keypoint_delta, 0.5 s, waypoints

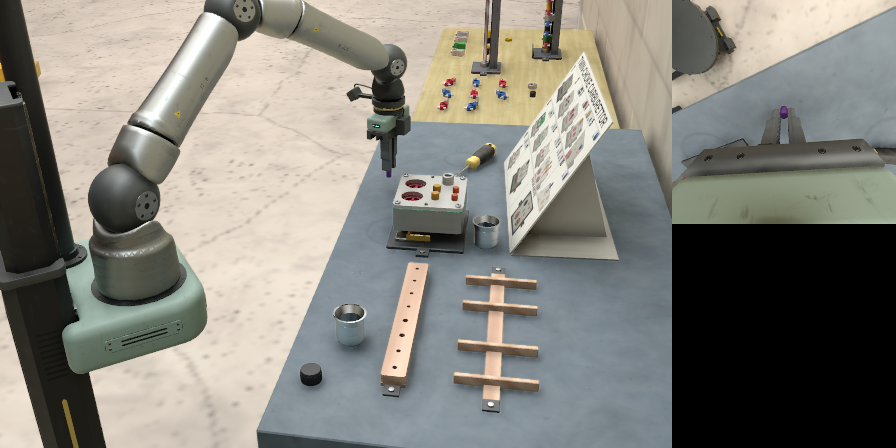R 88 693 1584, 0 100 0, 51 0 86, 10. Base. Camera 746, -2 47 88, 100 4 0

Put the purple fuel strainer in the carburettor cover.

R577424367501500505496500497 B500500500
